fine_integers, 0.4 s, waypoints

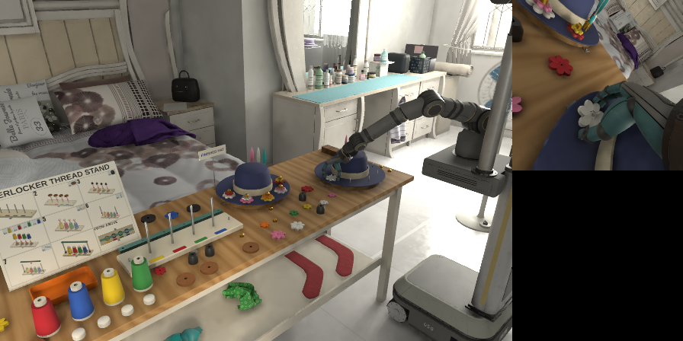R 460 439 41, 0 0 -100, 98 21 0, 51, tips 13 6 104, 21 69 105, 5 70 105. Base. Camera -580 1700 784, 72 -57 -40, -63 -78 -2
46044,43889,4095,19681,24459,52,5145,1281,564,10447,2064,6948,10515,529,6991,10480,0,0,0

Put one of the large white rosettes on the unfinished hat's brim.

46077,43929,4156,19770,24367,-49,5821,1268,208,10450,2066,7394,10513,528,7407,10478,1,33,0
